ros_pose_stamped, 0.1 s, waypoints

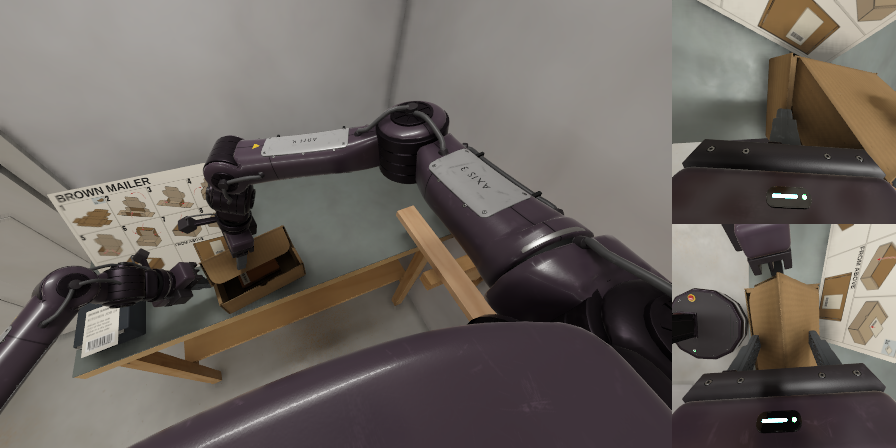R 503 102 175, 5 27 -96, 98 18 11, 70. L 492 204 87, 25 -43 -86, 16 -86 48, 0. Base. Head -20 54. Camera 122 -24 736, 55 -20 -81, -34 -94 0
right_pose: {position: {x: 0.5032, y: 0.1020, z: 0.1754}, orientation: {x: -0.628, y: -0.766, z: -0.122, w: 0.066}}
right_gripper: {position: 0.0699}
left_pose: {position: {x: 0.4917, y: 0.2037, z: 0.0870}, orientation: {x: 0.959, y: 0.109, z: 0.106, w: 0.238}}
left_gripper: {position: 0.0000}
base: {forward: 0.0000, left: 0.0000, turn_left: 0.000}
head: {pan: -0.351, tilt: 0.948}

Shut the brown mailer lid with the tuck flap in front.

right_pose: {position: {x: 0.5019, y: 0.1023, z: 0.1647}, orientation: {x: -0.624, y: -0.766, z: -0.145, w: 0.048}}
right_gripper: {position: 0.0696}
left_pose: {position: {x: 0.4907, y: 0.2049, z: 0.0814}, orientation: {x: 0.960, y: 0.112, z: 0.107, w: 0.234}}
left_gripper: {position: 0.0002}
base: {forward: 0.0006, left: 0.0000, turn_left: 0.000}
